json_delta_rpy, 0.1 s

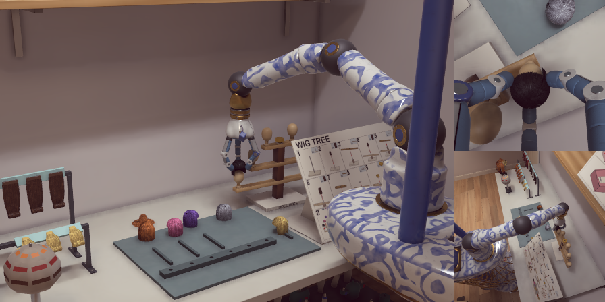R 658 54 154, 0 -1 -100, 87 49 0, 41, tips 0 -28 146, 25 15 147, -24 14 147. Base. Camera -735 1090 747, 78 -55 -30, -58 -82 1

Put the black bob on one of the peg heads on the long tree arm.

{"arm": {"position": {"x": -0.3, "y": 0.1, "z": -6.4}, "grip": 0.18}}
